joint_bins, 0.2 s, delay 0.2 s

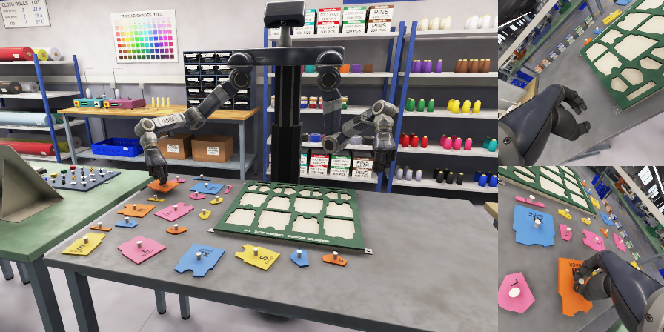R joints 67 53 -61 55 80 -77 -75, 505 -435 46, 0 -1 -100, 66 76 0, 4, tips 15 38 125, 24 54 125, 6 59 126, -10 40 62, -21 40 56. L joints 90 12 -37 115 36 -97 -39, 342 419 119, 0 0 -100, -100 0 0, 21, tips 15 -28 125, 23 -65 125, 6 -65 125, -10 -41 66, -21 -39 60. Torso joints 666. Base. Camera 1535 224 513, -91 -25 -33, -26 97 -1

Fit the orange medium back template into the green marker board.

123 116 121 159 97 147 192 0 128 129 127 128 128 128 128 127 127 128 128 127 128 128 127 128 128 128 128 128 128 128 56 128 128 128 128 128 128 128 128 128 128 128 128 128 128 128 128 128 128 128
